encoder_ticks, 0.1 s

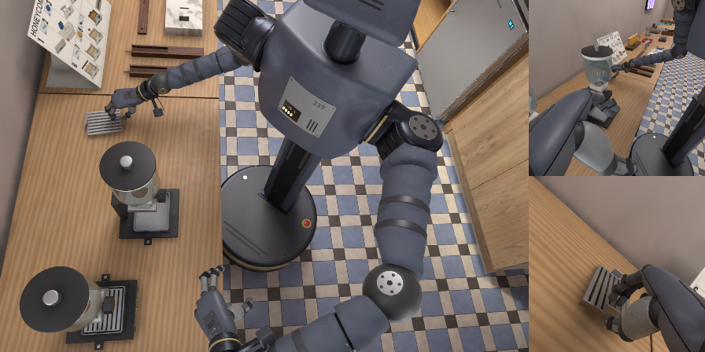R joints -34 11 37 87 34 -10 -4, 242 -585 812, 26 -22 -94, 72 -60 34, 20, tips 15 30 124, 23 64 125, 6 64 125, -10 41 66, -21 39 59. L joints 98 22 -123 55 -13 92 116, 506 111 1182, -65 0 -76, 10 99 -8, 76, tips 15 -1 124, 23 -92 125, 7 -92 126, -10 -40 65, -21 -39 59. Torso joints 872. Base. Camera 618 126 2020, -40 -13 -91, -59 79 15
1657,2178,2468,3036,2438,1939,2001,20,15,30,124,23,64,125,6,64,125,-10,41,66,-21,39,59,3167,2294,649,2676,1899,3098,3363,76,15,-1,124,23,-92,125,7,-92,126,-10,-40,65,-21,-39,59,872,0,0,2048

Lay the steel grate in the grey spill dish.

1657,2178,2468,3037,2438,1938,2001,10,15,36,124,23,60,125,6,59,125,-10,41,66,-21,39,60,3167,2294,649,2676,1899,3098,3363,76,15,-1,124,23,-93,125,7,-93,126,-10,-40,65,-21,-39,59,872,0,0,2048
